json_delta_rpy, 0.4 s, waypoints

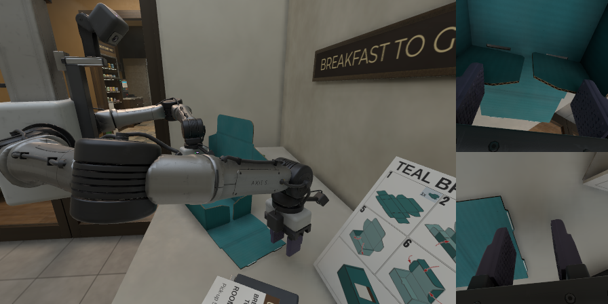R 585 -467 46, 3 1 -100, 23 -97 0, 40. L 447 -56 88, 0 0 -100, -98 -22 0, 93. Base. Camera 322 -816 408, 31 90 -30, 94 -33 -2

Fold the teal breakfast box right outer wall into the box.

{"right": {"position": {"x": 7.8, "y": -11.3, "z": -30.5}, "rotation": {"roll": -0.6, "pitch": 1.4, "yaw": 0.0}}, "left": {"position": {"x": -0.7, "y": 0.5, "z": -11.9}, "rotation": {"roll": 0.0, "pitch": 0.4, "yaw": 0.2}, "grip": 1.00}, "base": {"forward": -0.8, "left": 0.2, "turn_left": 0.0}}
